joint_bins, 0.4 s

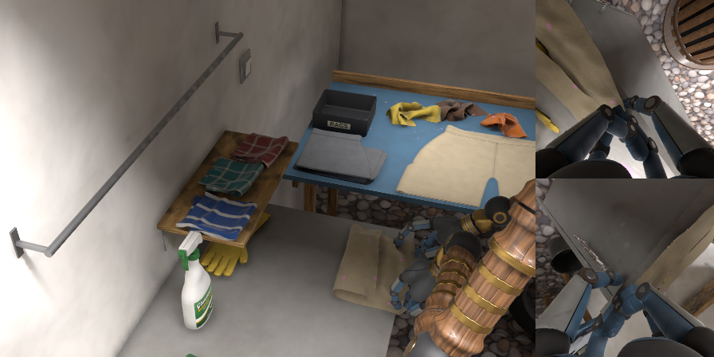R joints -19 -46 11 107 20 -13 -1, 354 -269 888, 74 14 -66, 67 -11 74, 47, tips 0 -18 175, -25 0 112, 0 49 179, 17 0 145. L joints 51 37 -143 115 -3 -81 108, 342 -24 929, 40 -11 -91, -91 -20 -37, 0, tips 0 8 177, -26 0 110, 0 -11 178, 17 0 141. Torso joints 665. Base. Camera 279 1205 2206, 27 -76 -59, -95 -32 -1

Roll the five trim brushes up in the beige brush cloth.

130 125 128 135 127 123 128 59 128 128 128 128 128 128 128 128 128 128 128 128 128 128 128 128 128 128 128 0 128 128 128 128 128 128 128 128 128 128 128 128 128 128 128 128
